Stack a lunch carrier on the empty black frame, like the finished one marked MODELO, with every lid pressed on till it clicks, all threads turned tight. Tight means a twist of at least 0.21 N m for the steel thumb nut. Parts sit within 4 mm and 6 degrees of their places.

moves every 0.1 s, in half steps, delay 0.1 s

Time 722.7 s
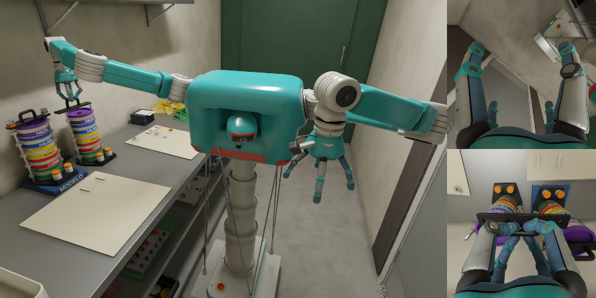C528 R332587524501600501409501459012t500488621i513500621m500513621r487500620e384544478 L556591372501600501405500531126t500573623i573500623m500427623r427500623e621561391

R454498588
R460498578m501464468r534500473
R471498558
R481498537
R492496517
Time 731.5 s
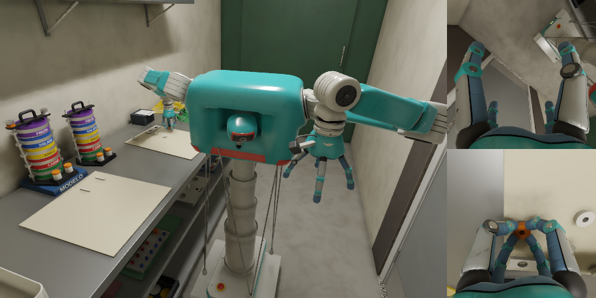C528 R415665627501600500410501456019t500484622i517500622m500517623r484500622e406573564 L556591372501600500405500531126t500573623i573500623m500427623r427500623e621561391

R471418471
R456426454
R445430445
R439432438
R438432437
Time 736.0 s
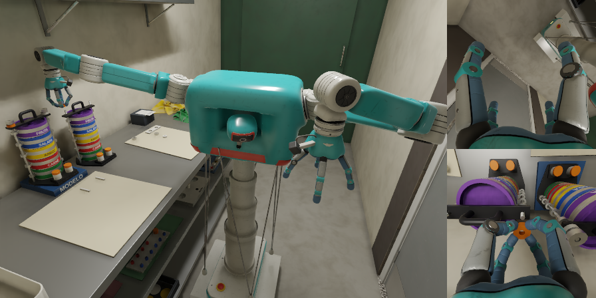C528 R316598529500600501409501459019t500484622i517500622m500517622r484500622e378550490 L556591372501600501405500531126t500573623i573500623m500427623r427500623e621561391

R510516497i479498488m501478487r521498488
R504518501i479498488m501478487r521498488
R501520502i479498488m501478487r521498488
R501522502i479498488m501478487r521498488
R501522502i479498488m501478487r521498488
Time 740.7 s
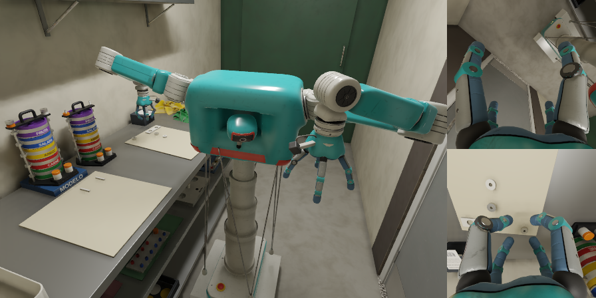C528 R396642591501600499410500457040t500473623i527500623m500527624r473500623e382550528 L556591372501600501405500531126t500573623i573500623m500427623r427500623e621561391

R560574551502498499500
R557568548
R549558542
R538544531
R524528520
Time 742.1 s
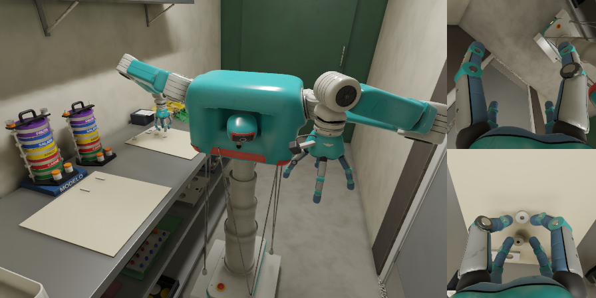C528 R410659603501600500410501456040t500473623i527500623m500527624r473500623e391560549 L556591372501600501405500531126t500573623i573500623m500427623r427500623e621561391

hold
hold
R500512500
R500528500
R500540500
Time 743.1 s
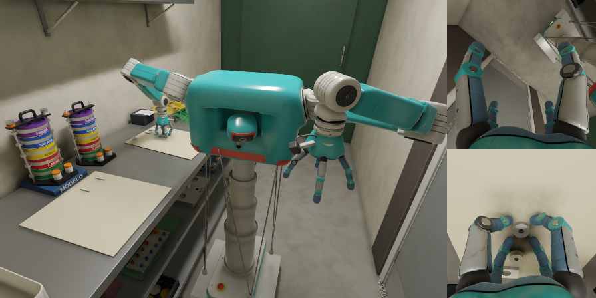C528 R410671602501600500410501456040t500473623i527500623m500527623r473500623e394566554 L556591372501600501405500531126t500573623i573500623m500427623r427500623e621561391

hold
Rt500509500i491500500m500491500r509500500
Rt500513500i487500500m500487500r512500500
Rt500513500i487500500m500487500r512500500
R501500502t500503498i495500498m500495498r505500498
Rt500508495i488500494m500487493r512500494
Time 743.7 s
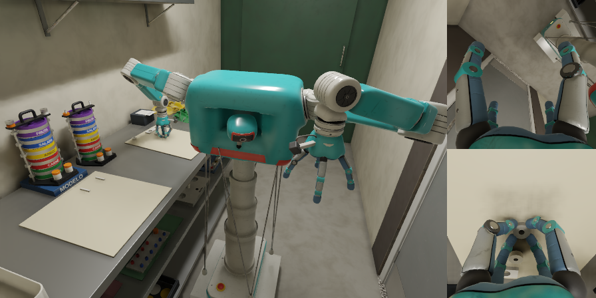C528 R410671602501600500410501456024t500482624i518500624m500519624r481500624e394566554 L556591372501600501405500531126t500573623i573500623m500427623r427500623e621561391

Rt500514491i480500488m500478487r521500488
Rt500517491i477500486m500475485r524500486
Rt500515492i479500487
Rr524500486
Rt500508496i488500494m500482491r518500491
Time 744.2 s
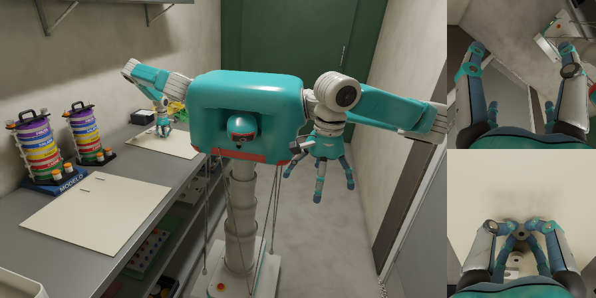C528 R410671602501600500410501456020t500485622i515500622m500519623r481500623e394566554 L556591372501600501405500531126t500573623i573500623m500427623r427500623e621561391

Rm499483491
Rm499482491
Rm499482491
R500488500
R500470500m499481491r518501491
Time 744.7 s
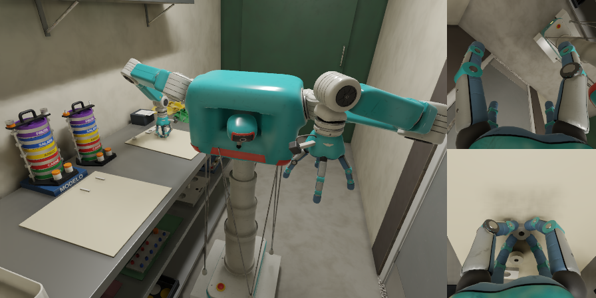C528 R410670602501600500410501456021t500485622i515500622m500519623r481500623e394565553 L556591372501600501405500531126t500573623i573500623m500427623r427500623e621561391

R496444499i487501494m499481491r518501491
R491420498i488501494m499481491r518501491
R481406491m498481490r518501490
R466402483i487501494m498481490r518501491
R456404477i487501494m498481490r518501491
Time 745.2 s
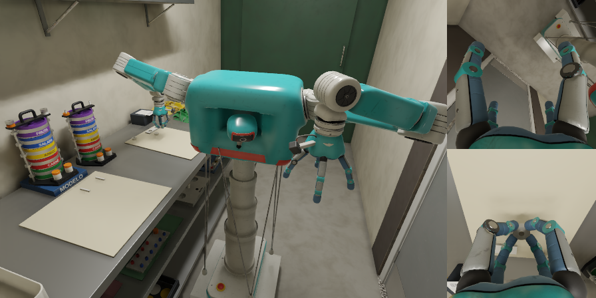C528 R404647600501600500410501456021t500485622i516500622m500519623r481500623e387556542 L556591372501600500405500531126t500573623i573500623m500427623r427500623e621561391

R449406475i487501494m498481490r518501491
R447406474498502501500i487501494m498481490r518501491
R445406474i487501494m498481490r518501491
R447408474t500510495i486501493m498480489r519501490
R445406474500500500500t500509496i487502494m498481490r518501491
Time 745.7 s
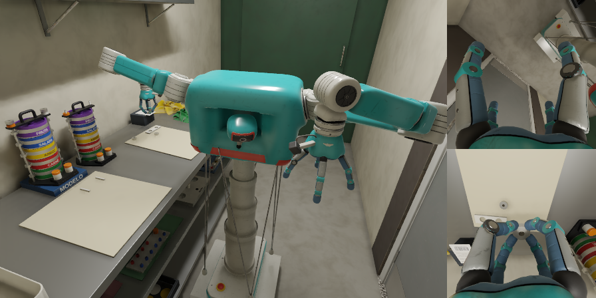C528 R390622592501600500409501457021t500485622i516500622m500519623r481500623e381549524 L556591372501600500405500531126t500573623i573500623m500427623r427500623e621561391

R445408474i487502494m497481490r518502491
R447408474i487502493m497481490r518502490
R444410472t499510495i486502492m497480489r519502489
R440412471t499509495i488502493m497481490r518502490
R432424467500502500500t499510495i487502493m497480489r519502490
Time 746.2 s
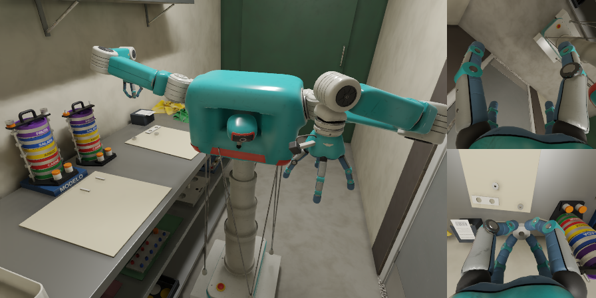C528 R375599586501600501409501458021t500484622i516500622m500519623r481500623e379546513 L556591372501600501405500531126t500573623i573500623m500427623r427500623e621561391

R421438462i487502493m497480489r519502489
R411456457t499508496i488502494m497481490r519502490
R406476454i488502495m497481490r519502491
R403488453i488502495m497481490r519502491
R403494453i488502495m497481490r519502491
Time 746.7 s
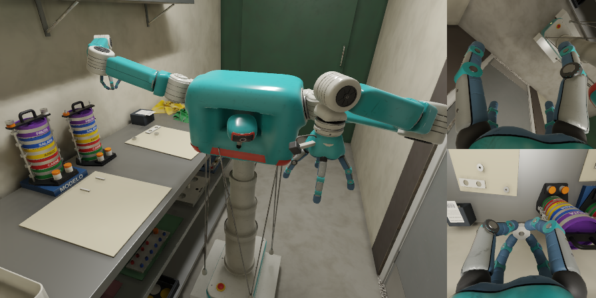C528 R348589573501600501409501459021t500484622i516500623m500519623r481500623e379546507 L556591372501600501405500531126t500573623i573500623m500427623r427500623e621561391

R406498454i488502494m497481490r519502490
R413500458t499509496i488502494m497481490r519502490
R427506465t499509496i488502494m497481490r519502490
R447518476t499509496i488502494m497481490r519502490
R467528487t499509496i488502494m497481490r519502490
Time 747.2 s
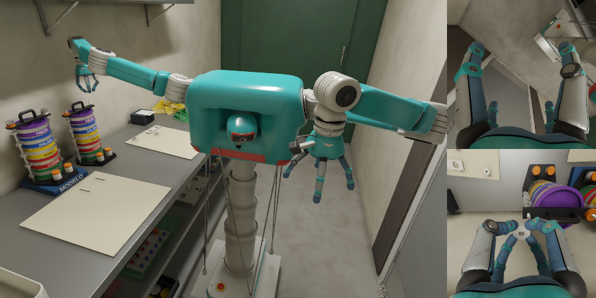C528 R329592563501600501409501459021t500484622i516500623m500519623r481500623e379547511 L556591372501600501405500531126t500573623i573500623m500427623r427500623e621561391

R484532494t499509496i488502495m497481490r519502490
R495524497t499509496i489502495m497481490r519502490
R500510500t499509496i489502495m497481490r519502490
Rt499509496i488502494m497481490r519502490
Rt499509495i488502494m496480489r520502489
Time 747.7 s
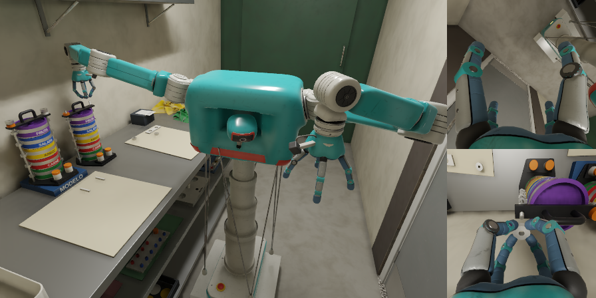C528 R327597563501600501409501459021t500484623i516500623m500519623r481500623e378549511 L556591372501600501405500531126t500573623i573500623m500427623r427500623e621561391

Rt499509495i487502494m496480489r520502489
Rt499510495i487502494m496479489r521502489
R502500499t499510495i486502493m496479488r521502488
R510506497t499510495i486502493m496478488r522502488
R519514493501500502500i485502492m496478487r522502487
R517516493t499511494i485502492m496477487r522502487
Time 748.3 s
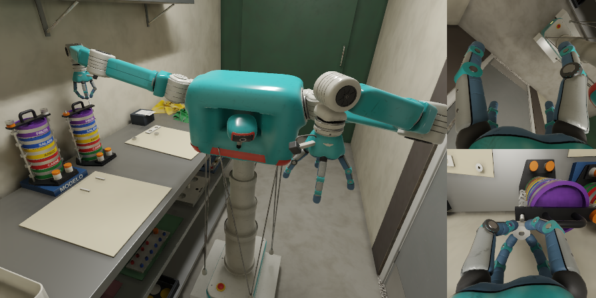C528 R329599562500600501409500459021t500484622i516500623m500519623r482500622e378548507 L556591372501600500405500531126t500573623i573500623m500427623r427500623e621561391

R507516496t499511494i485502492m496477487r523502487
R502518501t499512494i484502491m496477486r523502486
R501520502t499511494i484502491m496477486r523502486
R501526502t499513493i482503490m496475485r524502485
R500524500t499513493i482503490m496475485r524502485
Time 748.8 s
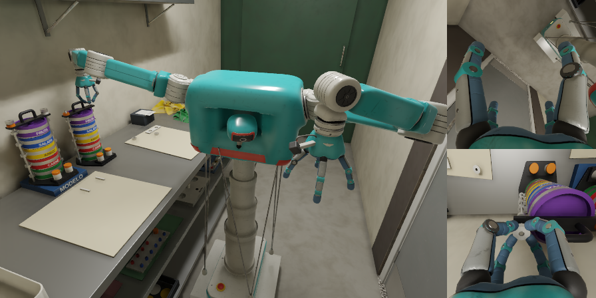C528 R331605561500600501409500458020t500485622i515500622m500519623r482500622e378549505 L556591372501600501405500531126t500573623i573500623m500427623r427500623e621561391

R500514500t499513494i483503491m496475486r524502486
Rt499512494i483503491m496475486r524502486
Rt499512494i483503491m496475486r524502486
Rt499512494i483503491m496475486r524503486
Rt499509495i487502493m498481490r519502490
Rt500503498i495501498m499493497r507501497
R501498502t500499500i501500500m500501500r499500500
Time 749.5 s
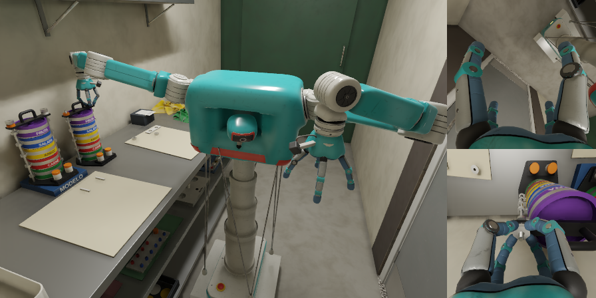C528 R331606561500600501409500458022t500484622i516500622m500519623r481500623e378550505 L556591372501600501405500531126t500573623i573500623m500427623r427500623e621561391

Rt500498500i502500500m500502500r498500500
Rt500497500i503500500m500503500r497500500
Rt500496500i504500500m500504500r497500500
Rt500492500i509500500m500508500r493500500
Rm500509500r495500500
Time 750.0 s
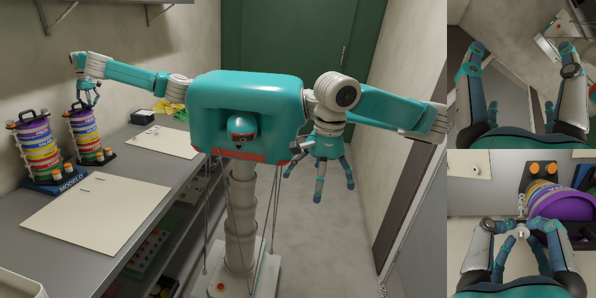C528 R331606561500600501409500458034t500477622i522500622m500524623r475500623e378550505 L556591372501600501405500531126t500573623i573500623m500427623r427500623e621561391

Rt500495501i507500501
Rm500505501
R500496500m500503501
R500490500m500498500
R500480500m500497500
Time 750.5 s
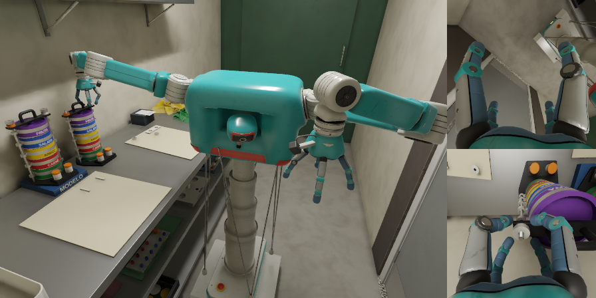C528 R331605561500600501409500459042t500474623i527500623m500530623r473500623e378550505 L556591372501600501405500531126t500573623i573500623m500427623r427500623e621561391

R501460502
R501440504m500498500
R507438509
R517446516
R532462530
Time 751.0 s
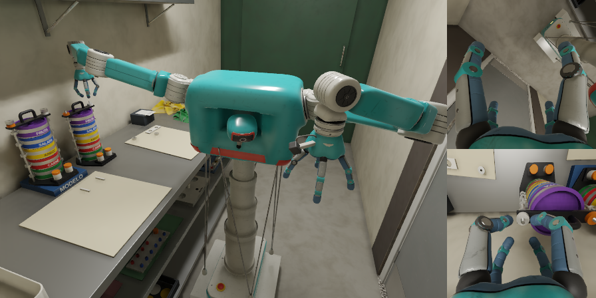C528 R332592563500600501409500459040t500474623i527500623m500527623r473500623e378547507 L556591372501600501405500531126t500573623i573500623m500427623r427500623e621561391

R546478545
R563490561
R577498572
R580506575
R577516572
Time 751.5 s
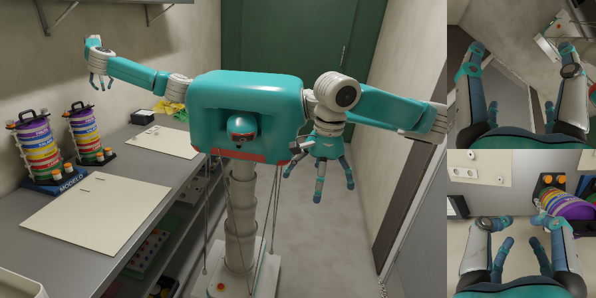C528 R350590579499600501409500459040t500474623i527500623m500527623r473500623e379547512 L556591372501600501405500531126t500573623i573500623m500427623r427500623e621561391

R566532562
R554550551
R540574537
R526592524500498500500
R515602515
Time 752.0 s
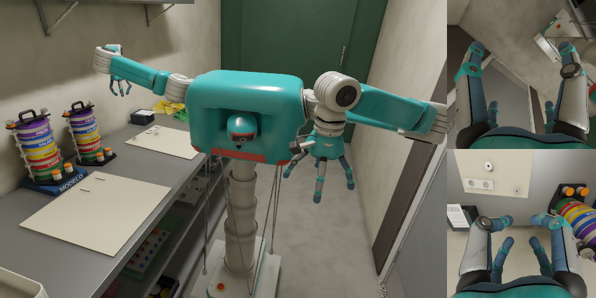C528 R363607591500600501409500458040t500474623i527500623m500527623r473500623e380548520 L556591372501600501405500531126t500573623i573500623m500427623r427500623e621561391

R509606508
R506608507
R506608507499500498500
R506608507
R506608507
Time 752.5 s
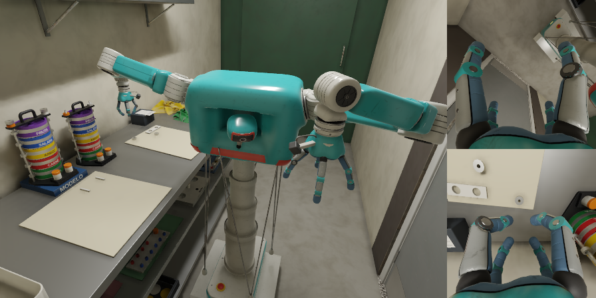C528 R365640593501600500410501457040t500474623i527500623m500527623r473500623e382551530 L556591372501600501405500531126t500573623i573500623m500427623r427500623e621561391

R504600505500498500500
R503588503
R503564503
R503540503
R502518501
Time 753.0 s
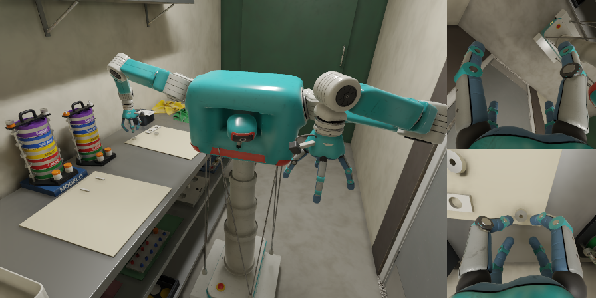C528 R366659593501600500410501456040t500474623i527500623m500527623r473500623e386559541 L556591372501600501405500531126t500573623i573500623m500427623r427500623e621561391

R500504500
hold
hold
R502510501
R502524501
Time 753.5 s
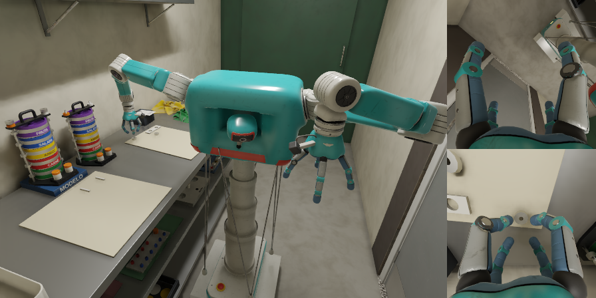C528 R366661593501600500410501456040t500474623i527500623m500527623r473500623e387560542 L556591372501600501405500531126t500573623i573500623m500427623r427500623e621561391

R500536500
R498540501
R500534500
R502524499
R501512502
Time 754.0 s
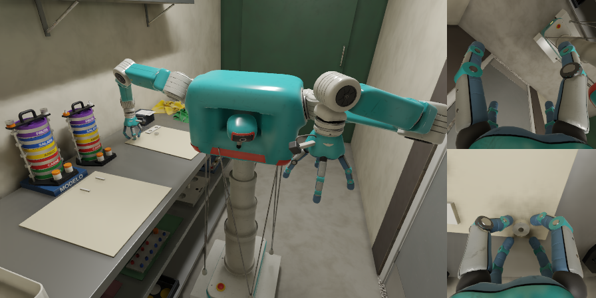C528 R366670593501600500410501456040t500474623i527500623m500527623r473500623e389565547 L556591372501600501405500531126t500573623i573500623m500427623r427500623e621561391

R501502502
hold
Rt500505500i496500500m500496500r503500500
Rt500513500i488500500m500488500r511500500
Ri488500500
R500498500t500506500i489500500m500489500r512500500
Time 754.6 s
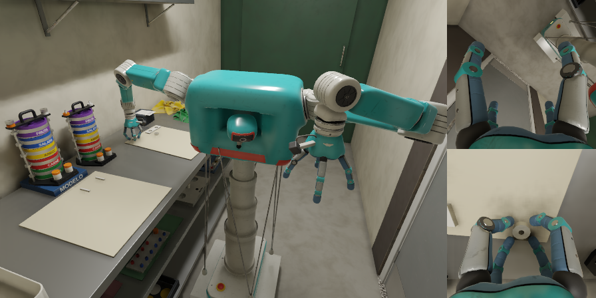C528 R366671593501600500410501456025t500482624i520500624m500521624r480500623e389566547 L556591372501600501405500531126t500573623i573500623m500427623r427500623e621561391

Rt500499499i499500499m500500499r505500500
Rt500506497i494500497m500493497r504500498
Rt500512495i486500493m500486493r511500494
Rt500513494i483500492m500483492r513500492
Rt500512495m500483492r513500493
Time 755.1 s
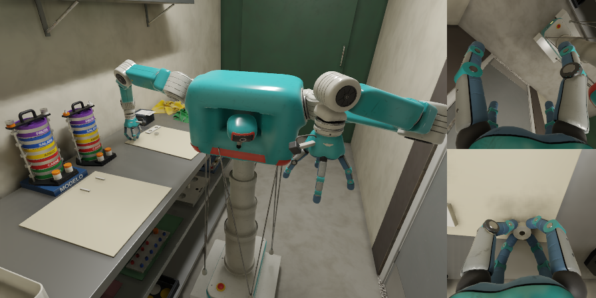C528 R366671593501600500410501456022t500484623i518500623m500520624r482500623e389566547 L556591372501600501405500531126t500573623i573500623m500427623r427500623e621561391

Rt500511495
hold
hold
R500478500
R500456500
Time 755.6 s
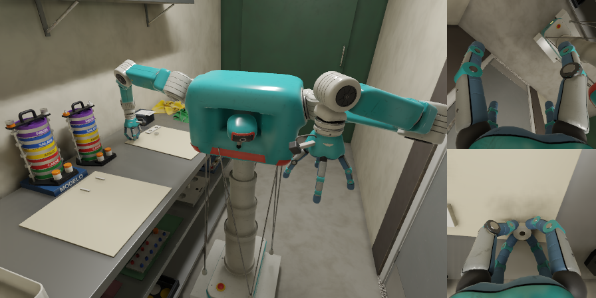C528 R366670593501600500410501456022t500484623i518500623m500520623r482500623e389565546 L556591372501600501405500531126t500573623i573500623m500427623r427500623e621561391

R497430497
R495416491500496500500
R492420486500482500500
R489432482500468500500
R484438480500462500500t500512494i483500491m500481491r515500493
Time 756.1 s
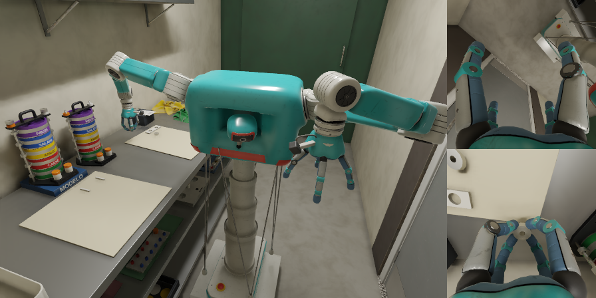C528 R364650590500600500416501445022t500484623i518500623m500520623r482500623e384554534 L556591372501600501405500531126t500573623i573500623m500427623r427500623e621561391

R483440478500460500500t500513494i481500490m501479490r516500492
R483440476500460500500t500515492i479500488m501478488r518500490
R482440474499462498500i479500489
R482442474499462498500
R482442474500462500500m501479489
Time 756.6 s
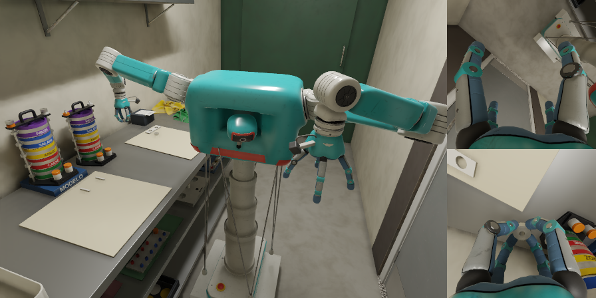C528 R360635584501600500439501421021t500485623i517500623m500519623r483500622e381548522 L556591372501600501405500531126t500573623i573500623m500427623r427500623e621561391

R483440476498462501500
R483440476498462501500
R480442474500462500500
R482442474500462500500
R482440474500462500500
